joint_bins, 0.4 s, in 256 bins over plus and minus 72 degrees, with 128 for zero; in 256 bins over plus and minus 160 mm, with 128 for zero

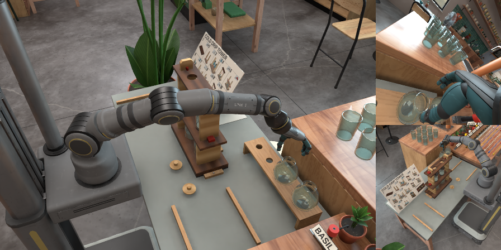R joints 26 60 29 55 -53 41 46, 683 -159 221, 0 0 -100, 85 -52 0, 66, tips 13 0 105, 18 79 105, 4 79 106. Torso joints 576. Base. Camera 116 -734 1011, 24 70 -67, 94 -35 -3

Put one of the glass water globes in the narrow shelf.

128 130 127 128 128 125 128 210 128 128 128 128 128 128 128 128 128 128 128 128 128
